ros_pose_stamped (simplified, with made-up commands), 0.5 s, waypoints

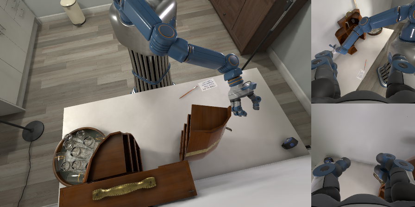R 769 -289 369, 78 -52 -35, -55 -83 1, 50, tips 0 -37 116, 15 35 118, -15 36 117. L 383 97 716, -3 -87 -50, -98 12 -16, 115, tips 0 72 116, 15 -71 117, -15 -71 117. Camera 599 -697 994, -27 31 -91, 83 55 -6
right_pose: {position: {x: 0.7692, y: -0.2895, z: 0.3689}, orientation: {x: 0.786, y: -0.235, z: 0.547, w: 0.168}}
right_gripper: {position: 0.0505}
right_thumb: {thumb_x: 0.0000, thumb_y: -0.0374, thumb_z: 0.1162}
right_index: {index_x: 0.0149, index_y: 0.0354, index_z: 0.1175}
right_middle: {middle_x: -0.0151, middle_y: 0.0359, middle_z: 0.1172}
left_pose: {position: {x: 0.3827, y: 0.0969, z: 0.7160}, orientation: {x: 0.544, y: -0.672, z: 0.381, w: 0.327}}
left_gripper: {position: 0.1146}
left_thumb: {thumb_x: 0.0000, thumb_y: 0.0720, thumb_z: 0.1156}
left_index: {index_x: 0.0152, index_y: -0.0707, index_z: 0.1173}
left_middle: {middle_x: -0.0152, middle_y: -0.0707, middle_z: 0.1173}

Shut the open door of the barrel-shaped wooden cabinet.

right_pose: {position: {x: 0.6934, y: -0.3323, z: 0.3685}, orientation: {x: 0.792, y: -0.283, z: 0.510, w: 0.179}}
right_gripper: {position: 0.0509}
right_thumb: {thumb_x: 0.0000, thumb_y: -0.0375, thumb_z: 0.1162}
right_index: {index_x: 0.0148, index_y: 0.0355, index_z: 0.1176}
right_middle: {middle_x: -0.0149, middle_y: 0.0357, middle_z: 0.1172}
left_pose: {position: {x: 0.3820, y: 0.0958, z: 0.7163}, orientation: {x: 0.544, y: -0.673, z: 0.381, w: 0.327}}
